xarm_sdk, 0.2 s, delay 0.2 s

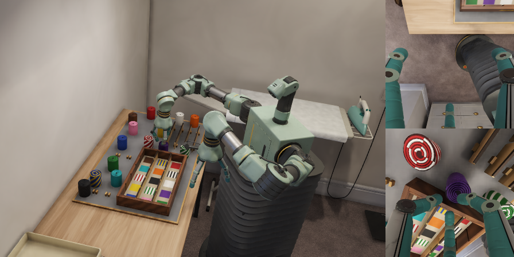R 442 -379 913, 3 2 -100, -87 49 -1, 30, tips 0 -23 146, 20 11 147, -20 11 147. L 422 164 1126, 0 0 -100, 0 -100 0, 142, tips 0 82 147, 71 -41 147, -71 -41 147. Base. Camera 900 1118 2014, -32 -78 -54, -94 32 10
right.set_servo_cartesian([442.1, -378.9, 913.1, -179.2, 1.8, -119.4])
right.set_gripper_position(177)
right.move_thumb(0.0, -22.8, 146.4)
right.move_index(19.7, 11.4, 146.8)
right.move_middle(-20.0, 11.3, 146.9)
left.set_servo_cartesian([421.8, 163.5, 1126.4, -179.7, 0.0, 0.1])
left.set_gripper_position(850)
left.move_thumb(0.0, 82.0, 146.6)
left.move_index(71.1, -41.0, 146.5)
left.move_middle(-71.1, -41.0, 146.5)
base.move(0.0, 0.0, 0.0)

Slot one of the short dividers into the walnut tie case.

right.set_servo_cartesian([380.5, -475.1, 917.3, -179.8, -0.1, -119.3])
right.move_thumb(0.0, -23.2, 146.6)
right.move_index(19.6, 11.2, 146.9)
right.move_middle(-19.9, 11.1, 146.9)
left.set_servo_cartesian([421.8, 163.3, 1126.3, -179.7, -0.1, 0.1])
base.move(0.1, -0.2, 0.0)
